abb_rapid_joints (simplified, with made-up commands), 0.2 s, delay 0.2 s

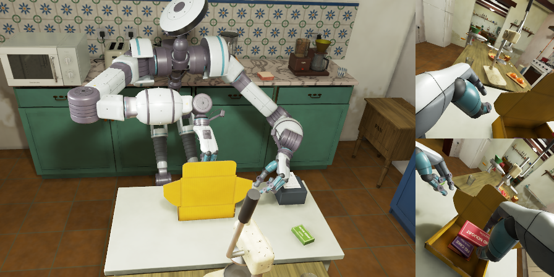R joints 117 34 -92 121 51 -92 86, 665 -10 213, 0 -10 -100, 100 -1 0, 28, tips 21 22 153, 23 84 155, 9 55 79. L joints 54 44 -22 104 69 -50 47, 782 189 163, 7 -79 -61, -100 -8 0, 11, tips 22 -36 153, 24 -80 155, 8 -54 93. Torso joints 434. Base. Camera 1706 -340 1034, -81 26 -53, 28 96 4
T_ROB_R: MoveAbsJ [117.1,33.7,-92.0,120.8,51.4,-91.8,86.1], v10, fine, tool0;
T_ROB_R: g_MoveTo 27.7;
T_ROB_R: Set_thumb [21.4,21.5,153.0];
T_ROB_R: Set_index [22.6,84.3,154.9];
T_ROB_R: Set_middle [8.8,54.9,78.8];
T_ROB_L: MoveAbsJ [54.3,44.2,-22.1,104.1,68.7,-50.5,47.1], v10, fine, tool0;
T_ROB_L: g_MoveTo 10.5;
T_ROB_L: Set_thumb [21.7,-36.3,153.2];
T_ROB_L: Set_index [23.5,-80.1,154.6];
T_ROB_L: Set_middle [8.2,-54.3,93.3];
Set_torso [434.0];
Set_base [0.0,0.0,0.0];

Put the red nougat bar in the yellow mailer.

T_ROB_R: MoveAbsJ [111.1,31.4,-95.8,117.3,45.0,-91.8,94.5], v200, fine, tool0;
T_ROB_R: g_MoveTo 12.3;
T_ROB_R: Set_thumb [22.4,34.3,151.2];
T_ROB_R: Set_index [24.4,70.4,151.2];
T_ROB_R: Set_middle [8.8,55.0,78.8];
T_ROB_L: MoveAbsJ [54.3,44.3,-22.1,104.1,68.7,-50.4,47.0], v10, fine, tool0;
T_ROB_L: g_MoveTo 10.9;
T_ROB_L: Set_thumb [21.8,-35.9,153.3];
T_ROB_L: Set_index [23.5,-79.6,154.7];
T_ROB_L: Set_middle [8.6,-54.2,93.0];
Set_base [0.0,-0.1,0.0];
